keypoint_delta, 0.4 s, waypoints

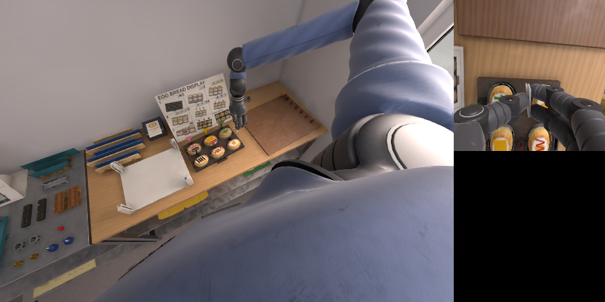R 61 728 594, 5 100 -7, 52 -9 -85, 0, tips 0 -11 176, 15 9 178, -15 11 178. Base. Head -31 60. Camera 866, 0 87 49, 100 0 0

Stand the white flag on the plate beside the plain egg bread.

R437498466499499497499499498t500507497i500494497m500494498 B500500500
